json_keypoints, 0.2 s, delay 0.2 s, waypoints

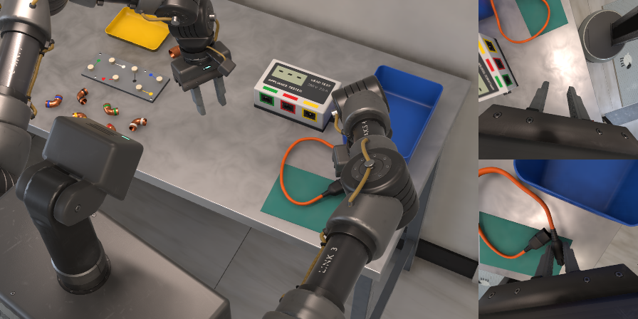R 666 -64 43, 4 3 -100, 70 -72 0, 19. L 583 246 160, -7 -19 -98, -93 37 0, 36. Camera -153 -491 1400, 43 40 -81, 62 -78 -5
{"right": {"points": [660.8, -68.7, 162.8, 651.8, -50.5, 42.9, 679.2, -78.5, 43.0]}, "left": {"points": [591.5, 269.2, 277.3, 556.5, 256.5, 159.8, 608.6, 235.4, 160.0]}}

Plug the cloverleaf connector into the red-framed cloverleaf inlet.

{"right": {"points": [624.2, 1.4, 178.4, 619.6, 12.0, 58.6, 636.4, 1.3, 58.6]}, "left": {"points": [591.1, 269.5, 277.4, 556.1, 256.8, 159.9, 608.3, 235.7, 160.1]}}
